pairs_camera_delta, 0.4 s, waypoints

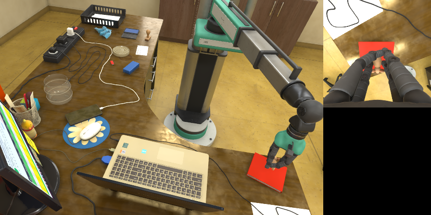R 424 208 844, -15 80 59, -86 -40 31, 0, tips 18 10 143, 18 19 157, -18 18 157, -18 -18 157. Camera 1536, 9 -73 -68

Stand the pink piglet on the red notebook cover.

position x=-4 y=+35 z=+33 rotation rx=-0.1 ry=+0.0 rz=+0.0 thumb thumb_x=+0 thumb_y=+4 thumb_z=-3 index index_x=+0 index_y=-10 index_z=-2 middle middle_x=+0 middle_y=-4 middle_z=-1 ring ring_x=+0 ring_y=+4 ring_z=+0
